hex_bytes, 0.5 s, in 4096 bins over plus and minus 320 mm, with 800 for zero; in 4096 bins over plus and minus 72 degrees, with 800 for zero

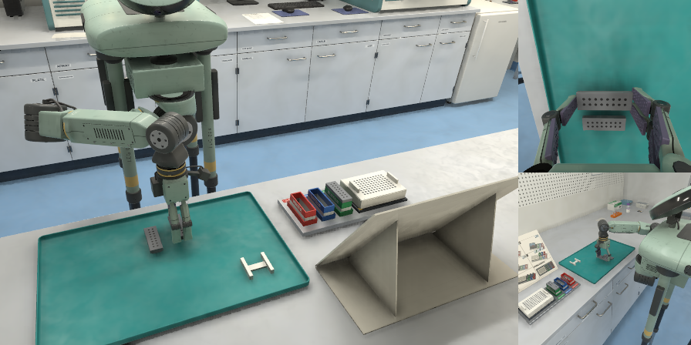R -178 655 784, 0 100 0, 39 0 -92, 84. Base. Camera 1600, 1 54 84, 100 -3 0

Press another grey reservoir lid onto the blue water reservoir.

A838466C9800800800680800800800
